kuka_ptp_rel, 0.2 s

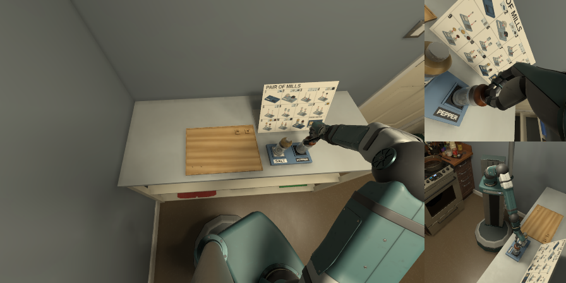R joints -32 47 94 -1 -28, 612 340 181, 24 -18 -95, 59 81 -1, 19, tips 15 29 124, 25 63 126, 6 63 125. Torso joints 772. Base. Head 62 62. Camera -30 230 885, 22 42 -88, 88 -47 0

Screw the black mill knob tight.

PTP_REL {A1 0.26, A2 0.06, A3 -0.76, A4 1.62, A5 3.72}
GRIP(3.6)
SET_middle({middle_x 0.1, middle_y -1.1, middle_z -0.5})
